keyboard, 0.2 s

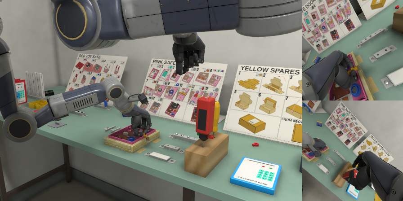R 91 135 756, 0 100 0, 41 0 91, 4, tips 18 33 106, 18 61 108, 6 44 74, -10 40 66, -21 39 59. L -34 400 942, 10 99 -7, -57 0 -82, 0, tips 18 -35 106, 19 -56 107, 7 -45 63, -10 -43 56, -22 -42 51. Base. Camera 428, 0 27 96, 100 1 0

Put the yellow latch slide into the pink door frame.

L> z2 thumb -1 5 1 index -1 -6 2
